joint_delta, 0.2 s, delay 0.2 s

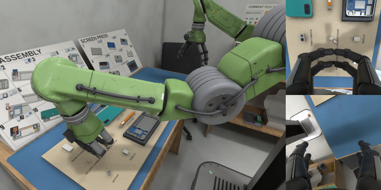R joints 1 -38 89 68 107 164 127, 418 -198 982, 0 2 -100, 93 -37 0, 126, tips 18 -74 147, 18 74 147, -18 74 147, -18 -74 147. L joints 32 35 1 68 136 141 97, 532 422 867, 0 -21 -98, -100 0 0, 0, tips 18 8 130, 18 -6 130, -18 -9 131, -18 10 131. Torso joints 747. Base. Camera 264 616 1239, 42 -74 -53, -87 -49 0

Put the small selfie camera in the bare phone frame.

R500500500500500500500500 L443313589680376666444500t500499499i500502499m500504498r500496498
